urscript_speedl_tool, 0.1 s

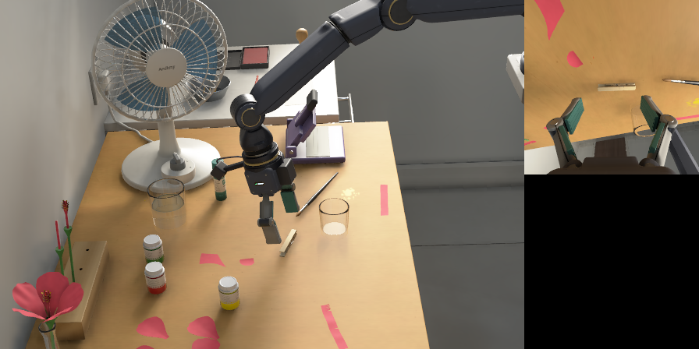R -16 897 1277, 22 97 -8, 35 0 94, 89. Camera 948, -3 52 85, 100 6 0

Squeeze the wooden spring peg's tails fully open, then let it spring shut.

speedl(in_tool([0.000, 0.000, 0.000, 0.00, 0.00, 0.00]), a=5)
rq_move(19)
